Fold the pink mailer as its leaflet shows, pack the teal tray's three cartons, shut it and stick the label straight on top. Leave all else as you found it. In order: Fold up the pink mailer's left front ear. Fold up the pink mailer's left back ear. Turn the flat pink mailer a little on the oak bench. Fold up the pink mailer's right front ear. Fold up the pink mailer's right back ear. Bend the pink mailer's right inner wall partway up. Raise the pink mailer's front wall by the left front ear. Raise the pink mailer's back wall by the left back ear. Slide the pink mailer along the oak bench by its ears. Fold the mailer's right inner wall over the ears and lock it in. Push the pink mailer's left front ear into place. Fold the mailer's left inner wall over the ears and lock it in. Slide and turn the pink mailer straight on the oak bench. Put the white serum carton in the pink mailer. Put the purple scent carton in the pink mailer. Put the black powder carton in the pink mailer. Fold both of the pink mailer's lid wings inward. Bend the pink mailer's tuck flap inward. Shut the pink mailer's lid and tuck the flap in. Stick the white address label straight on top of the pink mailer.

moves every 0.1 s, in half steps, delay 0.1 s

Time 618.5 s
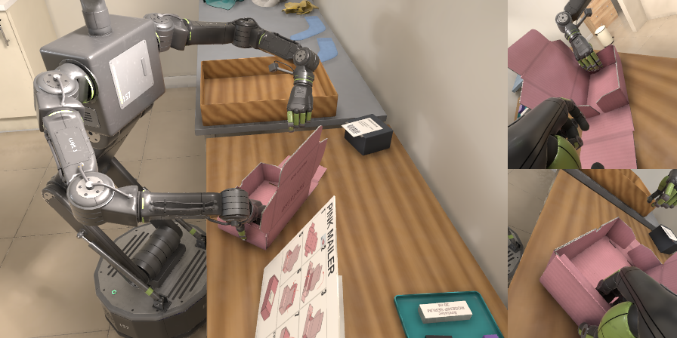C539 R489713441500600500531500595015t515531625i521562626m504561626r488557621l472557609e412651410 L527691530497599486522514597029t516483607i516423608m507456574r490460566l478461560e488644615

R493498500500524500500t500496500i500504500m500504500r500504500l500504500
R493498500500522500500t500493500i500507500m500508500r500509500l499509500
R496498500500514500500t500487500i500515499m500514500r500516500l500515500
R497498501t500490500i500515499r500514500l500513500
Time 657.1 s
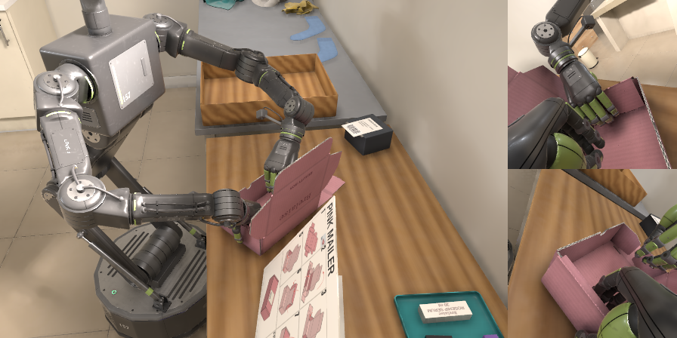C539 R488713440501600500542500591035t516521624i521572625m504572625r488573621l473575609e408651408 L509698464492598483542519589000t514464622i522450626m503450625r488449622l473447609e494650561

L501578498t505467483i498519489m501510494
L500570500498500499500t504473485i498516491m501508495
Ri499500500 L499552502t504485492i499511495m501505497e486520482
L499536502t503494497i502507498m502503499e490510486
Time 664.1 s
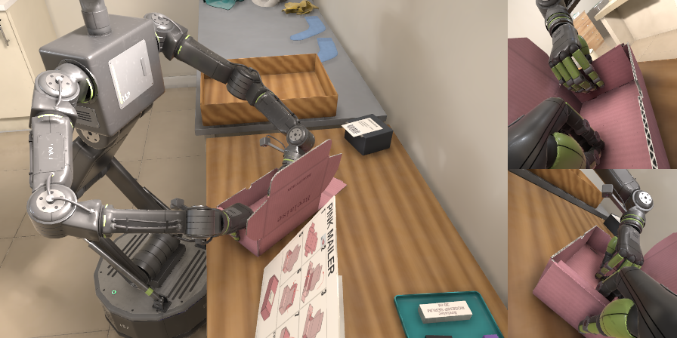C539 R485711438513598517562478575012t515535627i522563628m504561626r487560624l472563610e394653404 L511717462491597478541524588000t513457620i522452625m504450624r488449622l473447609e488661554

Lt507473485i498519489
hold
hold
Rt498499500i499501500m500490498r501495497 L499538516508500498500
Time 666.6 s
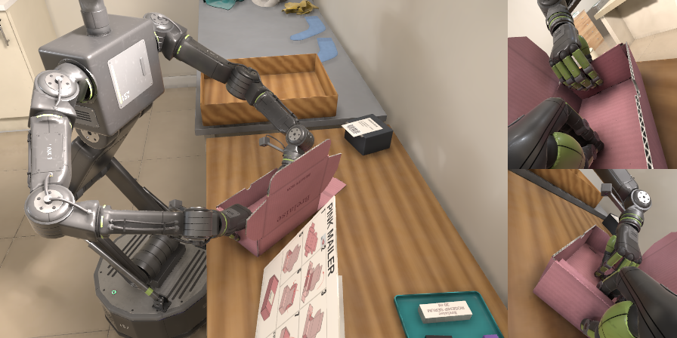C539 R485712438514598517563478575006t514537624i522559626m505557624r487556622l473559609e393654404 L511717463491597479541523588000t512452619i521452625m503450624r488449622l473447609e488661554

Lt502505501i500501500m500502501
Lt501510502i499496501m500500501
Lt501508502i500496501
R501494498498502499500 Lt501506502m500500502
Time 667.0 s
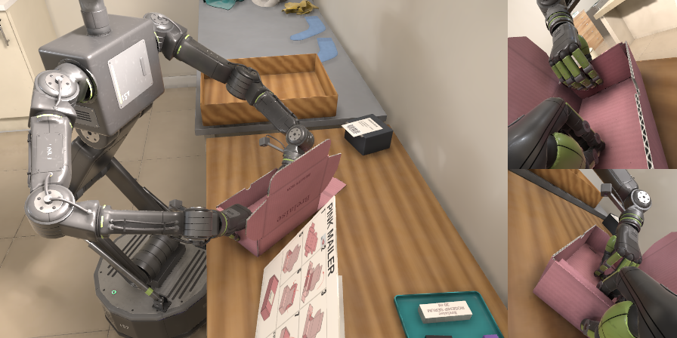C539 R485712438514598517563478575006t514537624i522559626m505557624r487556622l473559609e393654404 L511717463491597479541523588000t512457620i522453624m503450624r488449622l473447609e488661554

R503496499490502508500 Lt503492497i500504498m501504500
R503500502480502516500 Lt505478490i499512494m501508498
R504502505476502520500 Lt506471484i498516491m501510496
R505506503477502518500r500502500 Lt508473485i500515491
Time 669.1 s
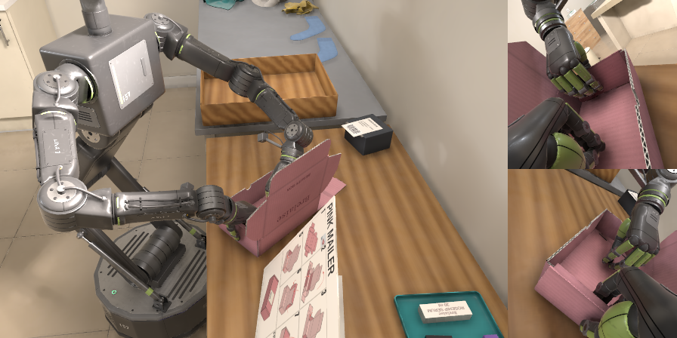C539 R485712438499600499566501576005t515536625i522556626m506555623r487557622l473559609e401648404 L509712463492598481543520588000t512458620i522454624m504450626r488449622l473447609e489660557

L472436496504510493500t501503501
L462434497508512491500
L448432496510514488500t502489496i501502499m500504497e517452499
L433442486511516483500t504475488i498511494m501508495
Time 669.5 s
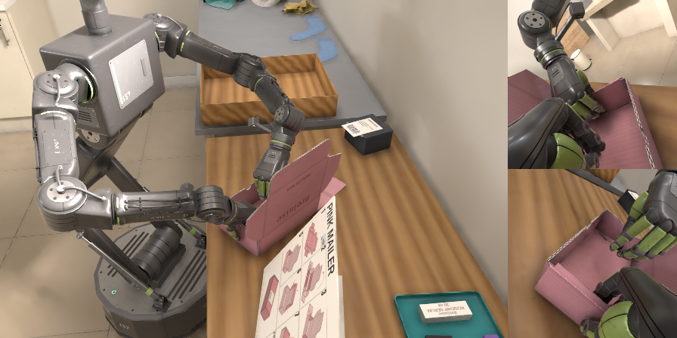C539 R485712438499600499566501576004t515536625i522556626m506554623r487557622l473559609e401648404 L501699463498599486551513585000t512461621i522454624m504450625r488449622l473447609e493653559

L421460476512518481500t505470484i499513493m501510495
L415482466511518479500t504480490i501507496m501507496
L417498459509516478500t505489495i505502499m500505497
L428504464506512483500t503498499i504497501m500504498
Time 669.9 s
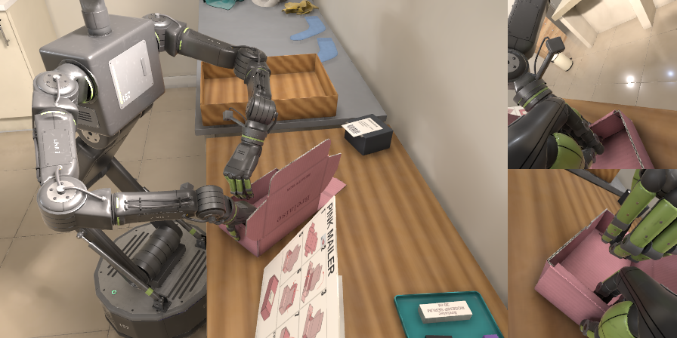C539 R485712438500600499566501576004t515536625i522556626m506555623r487557622l473559609e401648404 L485692456512599494562497578000t510454618i522458622m504449626r488449622l473447609e494644553

L446502473506508487500t501508502i501491504m499502499
L471502486t500508503m500502500
L490500496501502498500m500501500
Lt502491497i499506498m501504498
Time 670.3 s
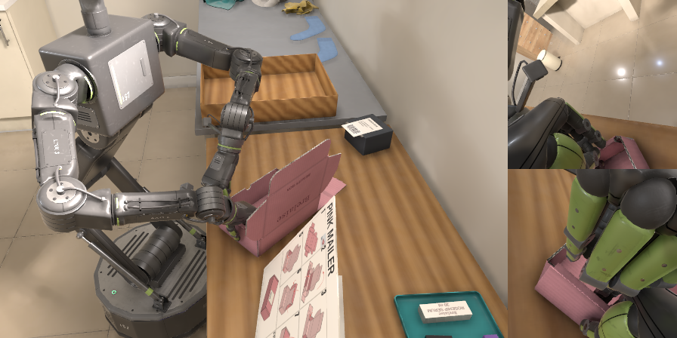C539 R485712438500600499566501575004t515536625i522556626m506555623r487557622l473559609e401648404 L476693451520598496565489575000t512461620i524450626m504450626r488449622l473448609e491642544

Lt505474489i496516493m501508496
L499500502t506467482i496519490m501510494
L499512502t504477488i499513493m501509495
L498528499t505486492i504508496m501507496e496508495
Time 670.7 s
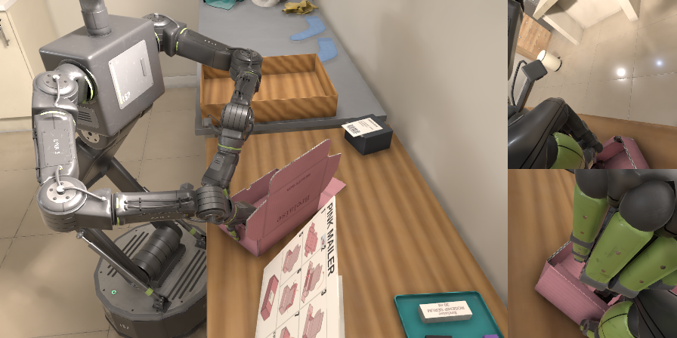C539 R485712438500600499566501575004t515536625i522556626m506555623r487557622l473559609e401648404 L476693451520598496566490575000t509454619i518455623m503449626r488449622l473447609e491642544

L498532499t504495497i504502500m501505498
L498528499t502503500i503498501m500503498
L499524502t500509503i500493503m500501500
L500530504m500499501
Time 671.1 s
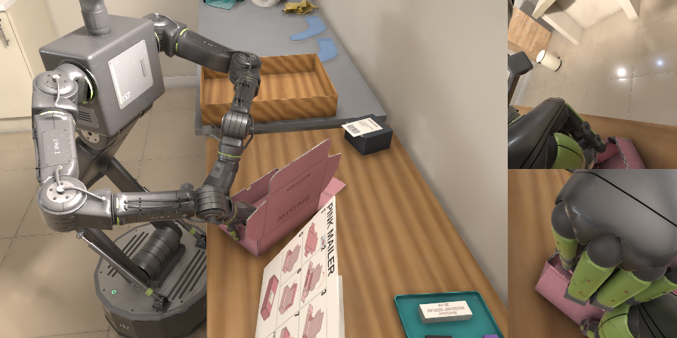C539 R485712438500600499566501575004t515536625i522556626m506555623r487557622l473559609e401648404 L475698450520598495566490575000t511457619i522457623m503451624r488449622l473448609e490644543

L501532506t501505502i502492503
R500504500499498502500 Lt501504501
hold
Lt501504501m499496503
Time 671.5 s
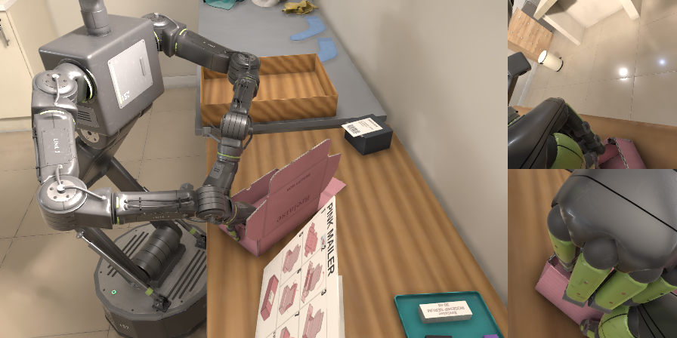C539 R485712438499600499565501576004t514536625i522556626m506555623r487557622l473559609e401649404 L475699450520598494566491575000t511460620i521458622m504452623r488449622l473448609e490645543

R499504502 Li503490504
R499508502496500502500 L503532507t501504501
R499512502492500505500 L503536507
R501516503490500508500 L503538507t501504501i504489504m499495504
R501520503491500511500 L503542507
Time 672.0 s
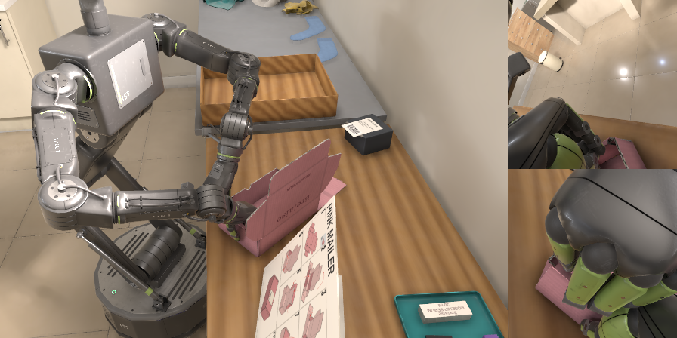C539 R485712438499600497565503576004t514536625i522556626m506554623r487557622l473559609e402648404 L475699450520598494566491575000t511461619i521459622m504453622r488449622l474449609e490645543

R501522503489500510500
R499526502489500510500
R502502497503500499500 L504502498500500500500t500504501i504487505m499494505
R502500497 Li505487505
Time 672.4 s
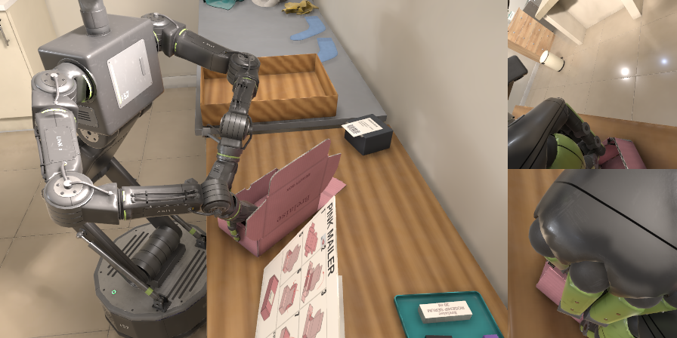C539 R485713438494600492565510576004t514536625i522556625m506554622r487557622l473559609e405648405 L475699450521598493565492575000t511461619i521460622m504453622r488449622l477451608e490645543

Lm499495503
Lt501500501i502493502m500497501
Lt502499501i501494502
L496510502t503486497i500501499m500502499
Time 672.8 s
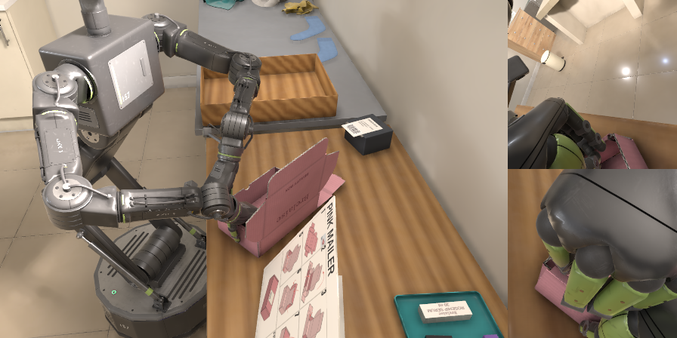C539 R486713438495600495565507576004t515535625i522555625m506553622r487557622l473559609e404648405 L476698449521597492565492575000t511465620i523455624m503450625r488449622l475448609e490645544

L497516501t505472489i498508495m501506497
L496522502t506467483i499512493m501507496
L496526502t505477489i499505497m500503499
L496530502t504488494i501501499m500501501
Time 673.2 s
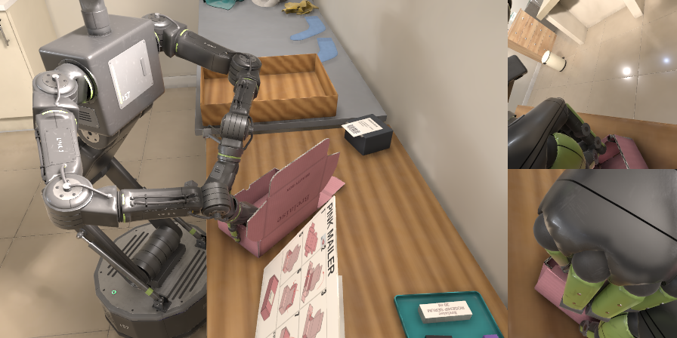C539 R486713438495600495565507576004t515535625i522555625m506553622r487557622l473559609e404648405 L476699449521597491565493576000t512456619i522458623m504453622r488449622l475449608e490646544

Lt503497498i502497501m500498502
L500530504t501506502i501491504m500496504
Lt501508502i502490504m499495504
Lt501507502
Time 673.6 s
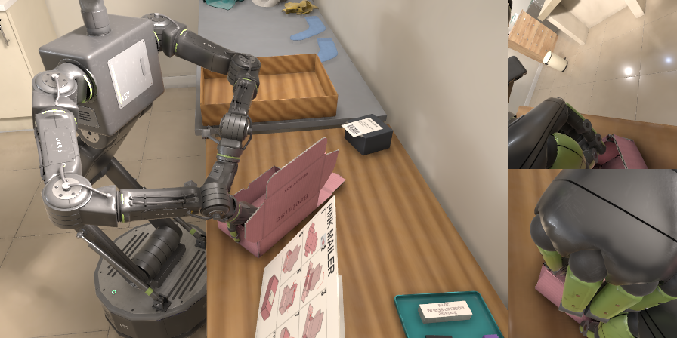C539 R486713438496600495565507576004t514535625i522555625m506553622r487557622l473559609e403648405 L475699449521597490565493576000t512457619i522458622m503453622r488449622l475450608e490646544

Rt500510497i500497499m499494497
Rt500502500i500499500m500499500 Lt501505501
Rt500498500i500502500m500502500r500502500l500502500 Li504489504m499494505
Rt500497500i500504500m501504500r500504500l500504500
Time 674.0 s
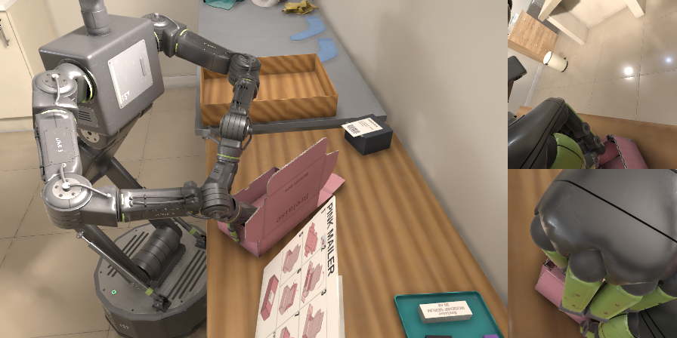C539 R486713438496600495565507576005t514534625i522555625m506553622r487557622l473559609e403648405 L475699449522597490565493576000t512460619i521459622m503453622r488449622l475450608e490646544

Rt500497499r500504500l500504500 Lt501505501m499493505
Lt500505501i504488504
Li505488504
Lm498492505
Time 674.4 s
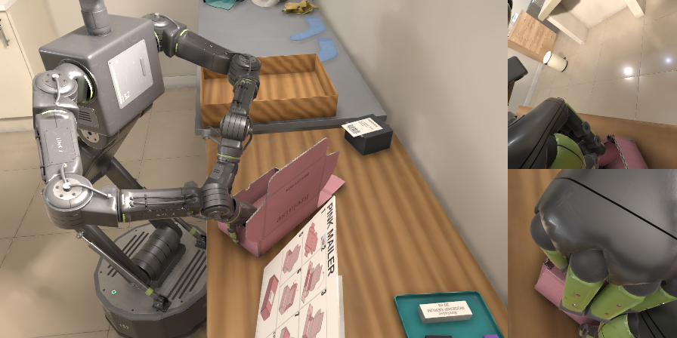C539 R486713438495600495565507576013t514530625i522559625m507557622r487561622l473563609e404648405 L475699449521597490565493576000t512461619i522459622m504454622r488449622l475450608e490646544

hold
Rt501500501 Lt500505501i505487504
hold
Lm498491506
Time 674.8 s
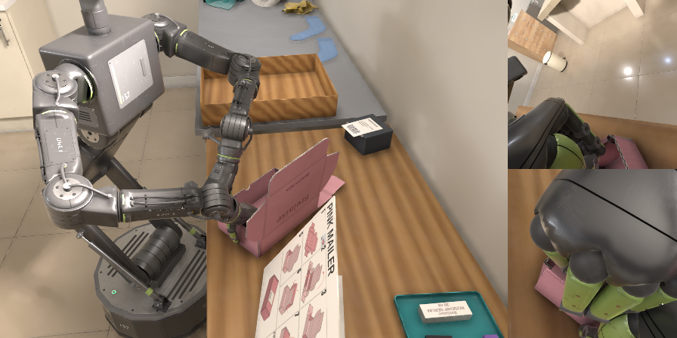C539 R486713438495600495565507576014t514530625i522560625m507557622r487561622l473563609e404648405 L475699449521597491565493576000t511462619i521460622m504454621r488449622l475450608e490646544

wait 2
Rm500500501 L500516504t500504502
Ri500500499 L500504504
L498492503
Rt501501499 L498482503m499494504
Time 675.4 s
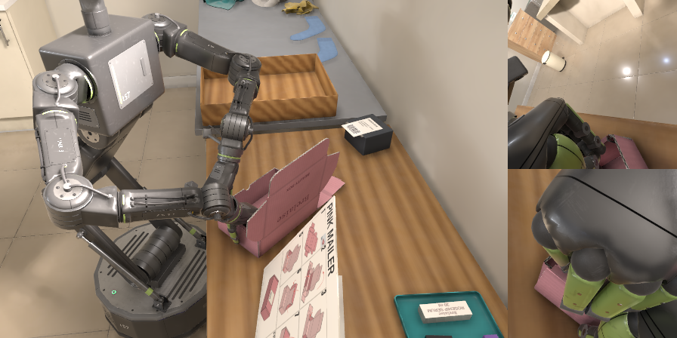C539 R486713438495600495565507576014t515530625i522560625m507558623r487561622l473563609e404648405 L476699449521597492565492575000t511465620i522457623m503453622r488449622l475449609e490646544

Rm499499499 L498474503t502486495i501500499m500501500
L498470503t505471488i498511495m501508496
Ri500500501 L500480504t506466483i497515491m502511494
Rt501506499i499501501m498505503r500497499l500496500 Lt505478489i497508495m502508496
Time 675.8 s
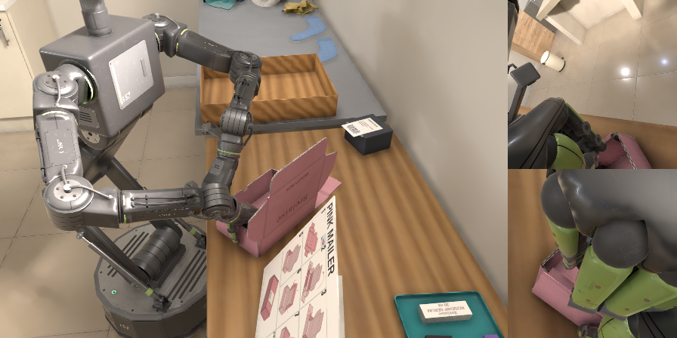C539 R486713438495600495565507576014t515529625i522560624m506558622r487561622l473563609e404648405 L476695449521598493565492575000t512455617i524457623m502450625r488449622l473448609e490644544

Rt501511497i499499499m498504502 Lt503490495i500503498m502506497
Rt501514496i499496498m499501501 L499498502t502500500i504501501m502503499
Rt500508498 Lt502508504i505496503m502503498
Ri499495499m500499500 Lt499516506i502492503m501499500
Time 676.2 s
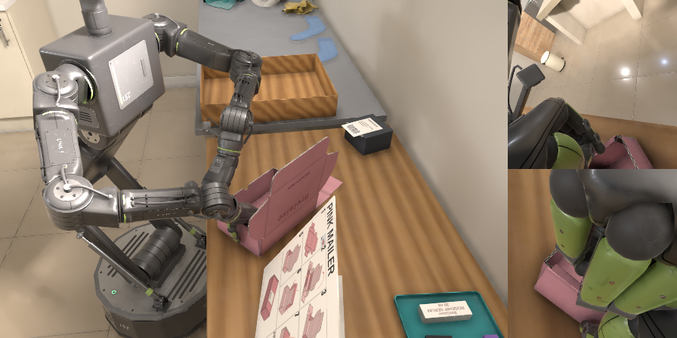C539 R486713438495600494565507576010t515536623i521560625m504561624r487559621l473560609e404648405 L476694449521598493565492575000t513448615i523457623m502450625r488449622l473447609e490643544

Lt498515506i501492503
Rr500499500 L500498504t498514505i501494502
Rt502511496i500491497m500498499 L513490517502502504500
Rt503520492i500487495m500495498 L528482534503502507500t501494498i499504499m501503499e513490525
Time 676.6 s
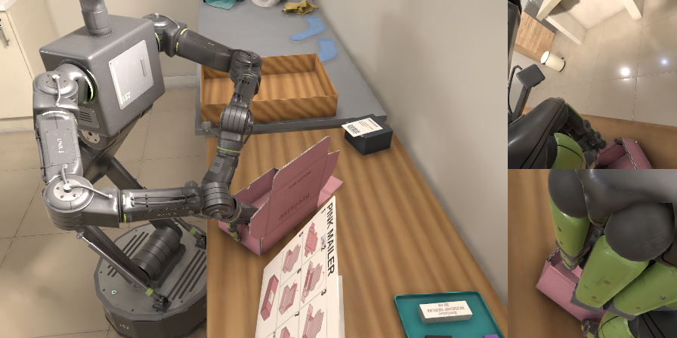C539 R486713438495600494565507576007t514537623i520559625m504560624r487558621l473559609e404648405 L476694449521598493565492575000t512460620i525450626m503449625r488449622l473447609e490643544

Rt503520491 L538476545502504508500t503479492i498511495m501507497
Rt503521491i499485494m500495498r501497500l500499500 L539474551504504509500t505474489i495515493m501508496
Rt503520492r501496498 L537476547505504508500t503482492i497508495m501506496
Rr501495498l500499500 L533478542505504508500t502493497i499502499m501505497
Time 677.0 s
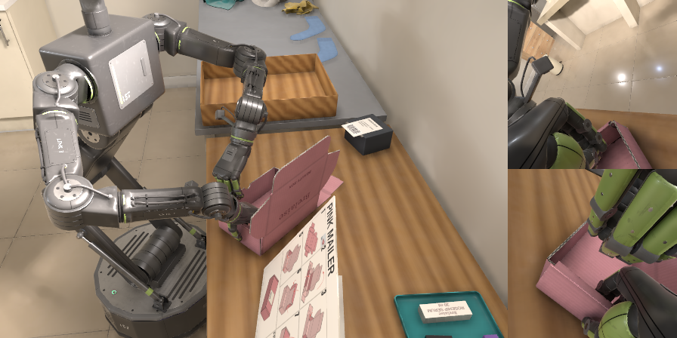C539 R486713438495600494565507576004t515539622i521558625m504559624r487558622l473559609e404648405 L483690458515599495568494573000t513454619i523456623m503450625r488449622l473447609e494642551

R499498502500490500500i499485494m500495499l500499500 L521484527t501502500i501498501m501503498
R499498502500478500500 L507492511t499510503i500493503m500501500
R500496504500472500500 Li500495502
R500498504500472500500
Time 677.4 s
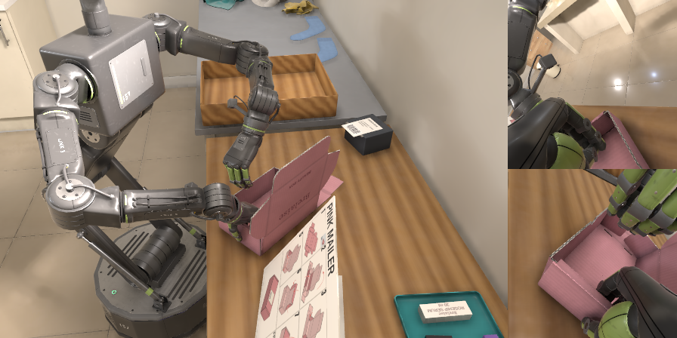C539 R486713438496600494559507581004t515539623i520558625m504557624r488555621l473558609e405648405 L488687464511599497569495572000t513455619i523453624m504449625r488449622l473447609e495641555

R500498504500482500500t501521491i500483493r499500500 Lt501501501i499501500m501502499
R498496503500492500500t501522491i500482493m500495498l500499500 Lt502488496i498507497m501504498
Lt504478491i497513494m501507496
L499498502
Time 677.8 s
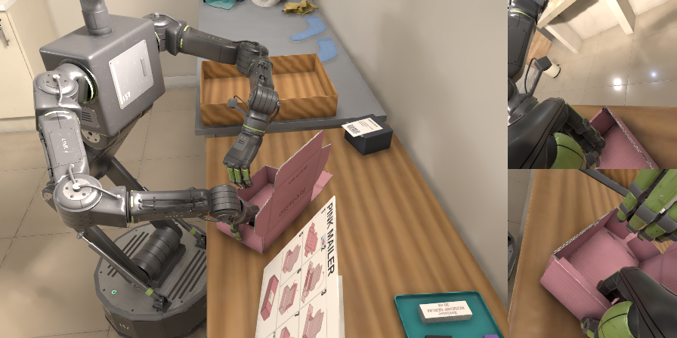C539 R486713438497600494547507588004t516539623i522558625m504557624r487555620l473558609e407649407 L488687464511599497569494572000t513459621i523452625m504451625r488449622l473447609e495641555

R499498502i497485493r501498500l500499500 Lt502491497i498504498m500504498
Lt501502501i498497501m500502499
Lt500508503i498495502m500501500
Lt500507502m500501500
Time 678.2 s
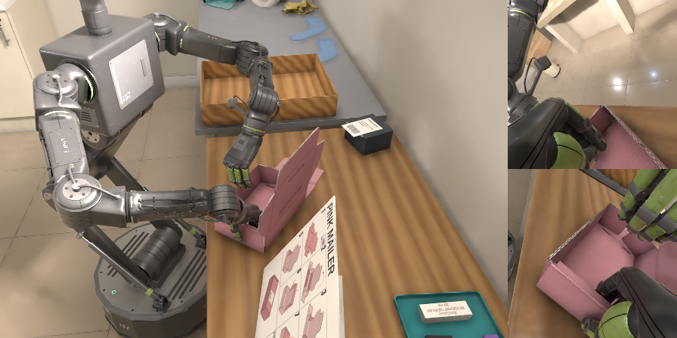C539 R486713438497600494547507588004t515538623i520557625m504557624r487556621l473556609e407649407 L488687463511599497569494572000t513455620i524453624m504450625r488449622l473447609e495641555

hold
R498496503
Lt501493498i499504498m500502499
R498496503 Lt503483494i498510496m501505498
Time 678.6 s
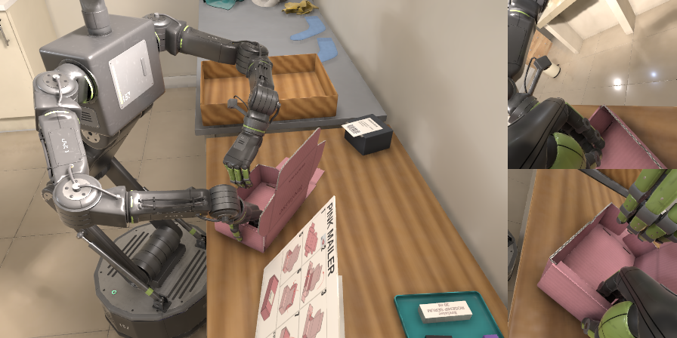C539 R486713438497600494547507588004t514538623i519558624m503557624r488555621l473556609e407649407 L488687463511599497569494572000t513461622i522451625m504451625r488449622l473447609e495641555

Lt503479491i498512495m501506497
Rt502522491i501484494m501494497r500497499 Lt502489496i499507497m501503498
Rt501514495i501490496m501496498r500498499 Lt501500500i498501500m500501499
Rt500502499i499498499m500499499r500499500 Lt500506502i498496502m499500500
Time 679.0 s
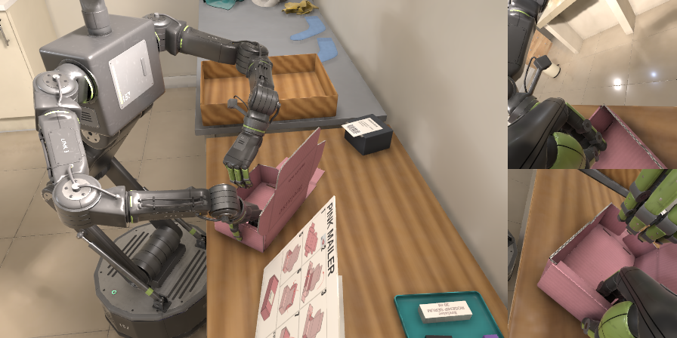C539 R486713438497600494547507588004t515538623i521558625m504557624r487555621l473556609e407649407 L488687463511599497569494572000t514455621i524454624m504450625r488449622l473447609e495641555

Rt500498500i499502500m499502500r500502500l500502500
Rt500497500i499504500m499504500r500504500l500504500
Rt500492500i499508500m500508500r500507500l499511500 Lm501501499
Rt500487500i500513500m501513501r501511500l500511500 Li500499500
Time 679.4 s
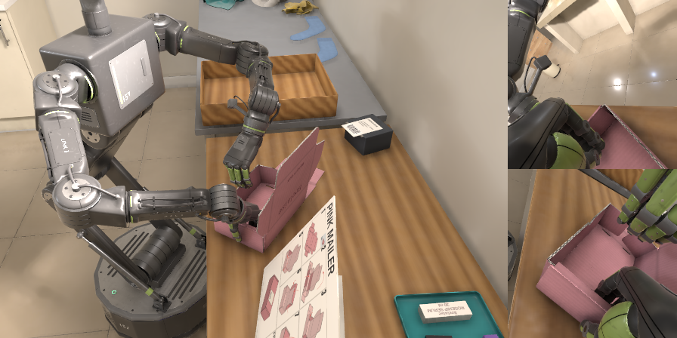C539 R486713438497600494547507588012t515534624i520562625m503560624r487558621l473559609e407649407 L488687463511599497569494572000t513460622i522452625m503450625r488449622l473447609e495641555

Rt500487500i501513500m501509501r500511500l500509500
Rt500493500l500507500 Li500499500
Rt500499500i501500500 Lt501500500
Ri501496500
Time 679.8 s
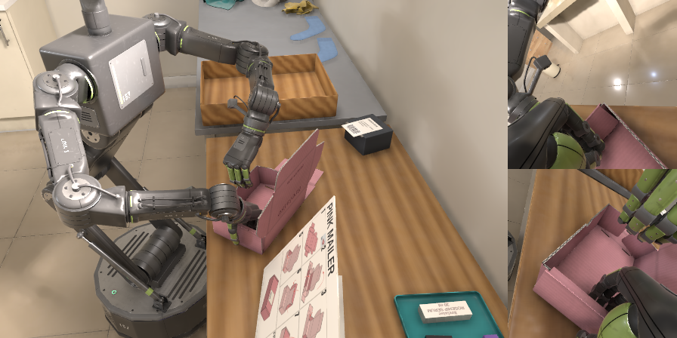C539 R486713438497600494547507588036t514522624i521575625m504571625r487570621l472571609e407649407 L488687464511599497569494572000t513461622i522453624m504451625r488449622l473447609e495641555

Ri500495500
hold
hold
hold
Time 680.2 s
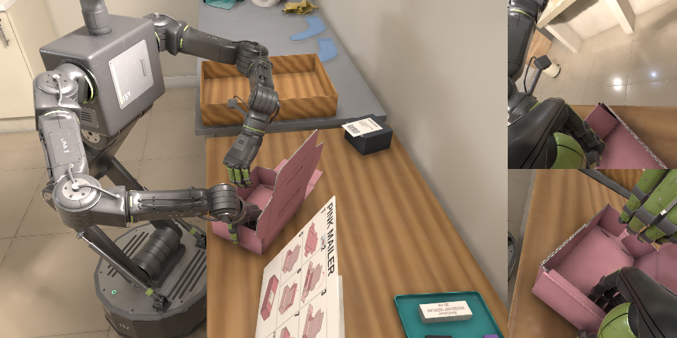C539 R486713438497600494547507588033t515523624i521571626m504571625r487570621l472573609e407649407 L488687463511599497569494572000t513461622i522454624m504451625r488449622l473447609e495641555

hold
hold
Ri500499500
Ri501499501
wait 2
Ri500499500
L506498509498496499500t501500500i500495501m500499500l499499500
L525496525492488497500t501505501i501491502m499493501r499493500l499493501
L545494540484480495500t501512501i502482502m500486501r500485501l498487501
Ri499499499 L560494552481474493500t501514501i502481502m500483500r500483500l500486500e513506584
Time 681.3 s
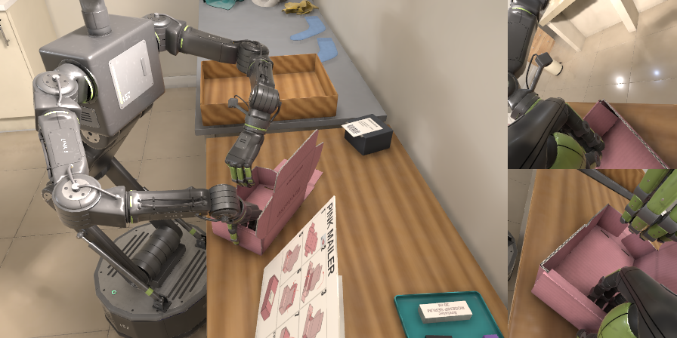C539 R486713438497600494547507588033t515523624i521570626m504571625r487570621l472573609e407649407 L490687465512599495566495575000t513462623i522452625m504449625r487447622l472445609e496641558

L566498553481474493500i500484500m500487500e508506585
R499498502498500499500 L572506548480480490500i499491499l501493499e501514574
L575516542481488488500i498496499e496520559
Rt501501500i500499500r500495500l500495500 L574522537484492488500t501500501i498499499
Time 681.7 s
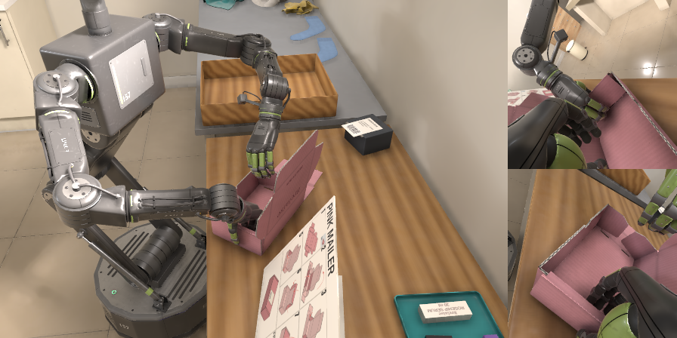C539 R486713439497600494547507588032t515523624i521570625m504571625r487570621l472573609e407649407 L505687476520596483552504586029t514475624i523432626m504431625r487431622l472431609e498643576

Rt501506500i500497500m500498500 L570522532484496488500
Rt501506499 L557520526488498490500
Rt500507499i500496500m500498500r500498500l500498500 L539514520493498493500
Rt500506499i500496499m500498500r500498500l500497500 L520506510496498495500
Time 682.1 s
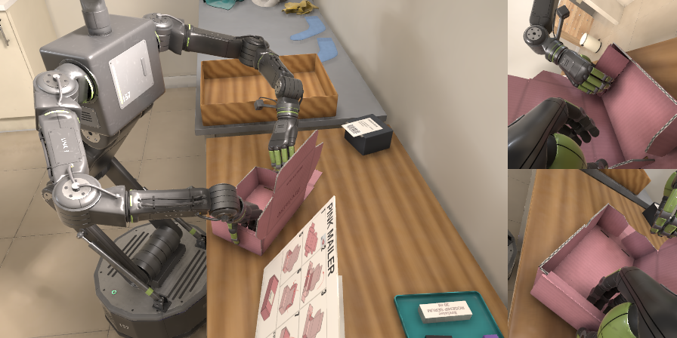C539 R486713438497600493547507588029t515525624i521569625m504569625r487566621l472568609e407649407 L521692482529592474549509587030t515476624i521431625m504431625r487430622l473428609e496648585

Rt500503500r500498500
Rr500498500l500498500
Rt500501500i500498500
Rl500499500
Rt501500500r500499500
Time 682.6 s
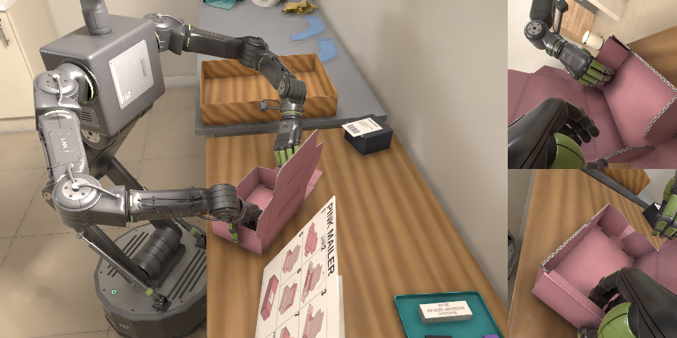C539 R486713438497600493547507588026t515526624i521568625m504568625r487564622l472565609e407649407 L524693483531591472548510587030t515475625i521431625m504431625r487430622l473428609e496649586

L496496500
Ri500499500
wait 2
Rt499500500 L498516503t500499500i500501500m500501500r500501500l500501500
L497532505
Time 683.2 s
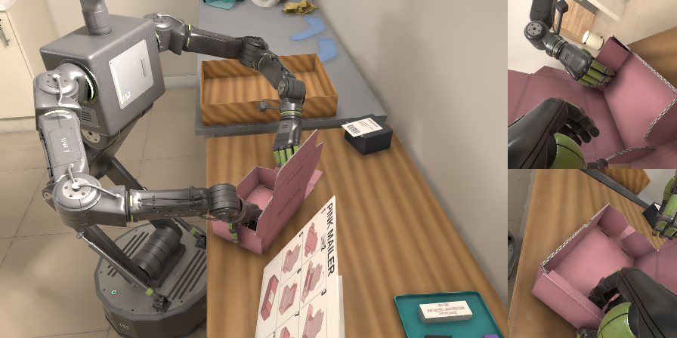C539 R486713439497600493547507588027t515526624i521568626m504568625r487563622l472564609e407649407 L523692483531591472548510587030t515475625i521431625m504431625r487430622l473428609e496649586

L497542505
L498540506
L498538506
L498532506
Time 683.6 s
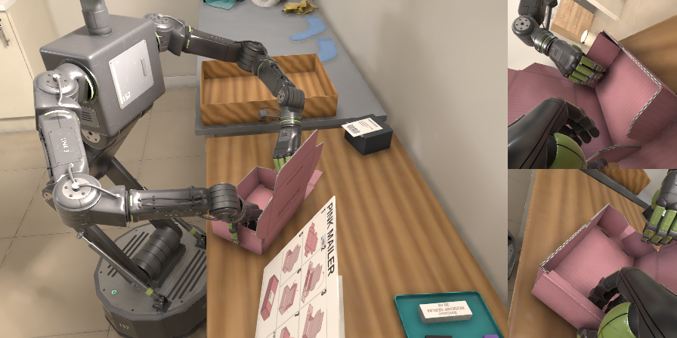C539 R486713439497600493547507588027t515525624i521568626m504568625r487563622l472564609e407649407 L523701484531591472548510587028t515475625i521432625m504432625r487431622l473429609e494654586

Rt501500500 L498518503
hold
hold
Rt500501500
Lt500495500i500505500m500505500r500506500l500505500
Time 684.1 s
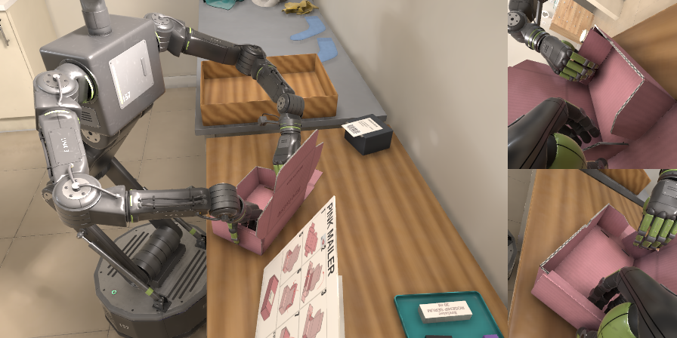C539 R486713439497600493547507588027t515525624i521568626m504568625r487563622l472564609e407649407 L523706484531591472548510587028t515475625i521432625m504432625r487431622l473429609e493656586

hold
Lt500495500i500505500m500505500r500506500l500505500
Lt500495500i500505500m500505500r500506500l500505500
Lt500495500i500505500m500505500r500506500l500505500
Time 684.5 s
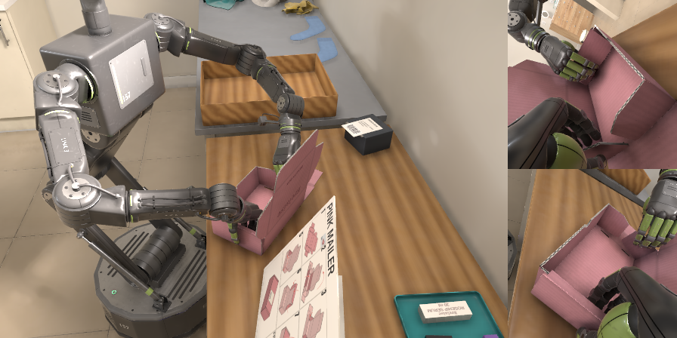C539 R486713439497600493547507588027t515525624i521568626m504568625r487563622l472564609e407649407 L523706484531591472548510587017t515469625i521437626m504437625r487438622l473435609e493656586

Lt500495500i500506500m500505500r500506500l500505500
Lt500495500i500506500m500505500r500506500l500505500
Lt500499500i500506500m500506500r500501499l500505500
Li500506500m500506500l500505500
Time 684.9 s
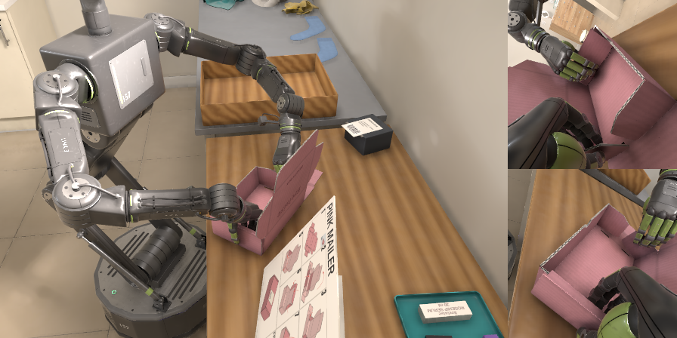C539 R486713438497600493547507588027t515525624i521568626m504568625r487563622l472564609e407649407 L523705484531591472548510587006t515465625i521444626m504444626r487443623l473441609e493656586

Lt500497499i500502499m500501499r501503499l500507500
Lt502481493i500508496m500503497r501503499
Lt504467485i499514493m501506496r501505498
Lt506461478i499518490m501511494r501507497
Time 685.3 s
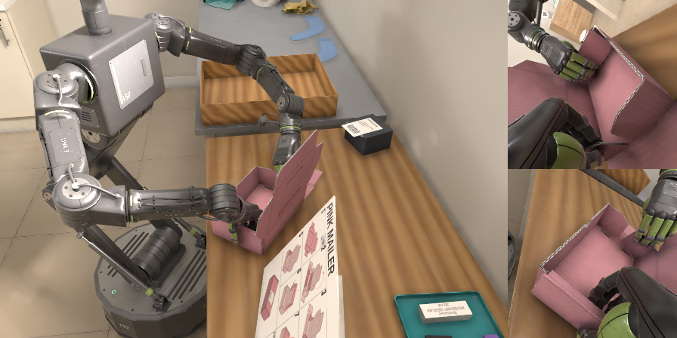C539 R486713439497600493547507588027t515525624i521568626m504568625r487563622l472564609e407649407 L523706484531591472549510587000t515462624i521449624m504446625r488443622l472449609e493656586

Lt505464480i499519490
Li499521489m500512494
Rt500498500i500503500m500503500r501507500l500508500
Rr501508499
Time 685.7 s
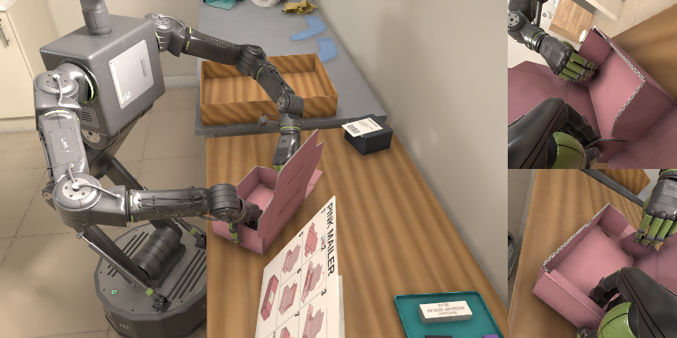C539 R486713439497600493547507588027t515526624i521568626m504568625r487564622l472565609e407649407 L523706484531591472549510587000t515459623i521448625m503446625r488444622l473449609e493656586

Ri501502499r500508499
Rt500499500r500503500
Rr500500501l500501500
Ri500499500 L498498503
L492504502
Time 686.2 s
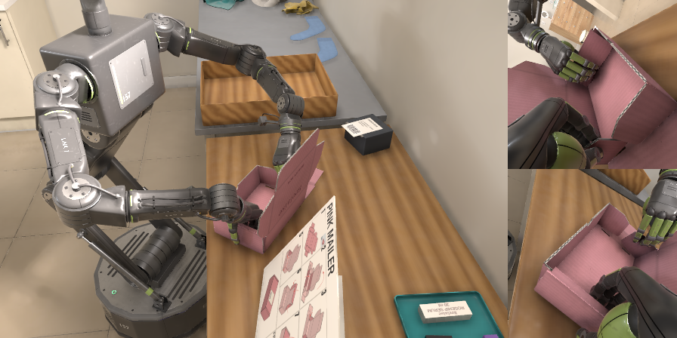C539 R486713438497600493547507588033t515524624i522572625m504571625r488572622l472572609e407649407 L523706484531591473549510587000t515459623i521448625m502446625r488445621l473449609e493656586

Ri500498500 L486512500
Rm500499500 L484520499
Ri500498500 L487524501e498506499
Ri499497500 L493520503i498523488r500502499
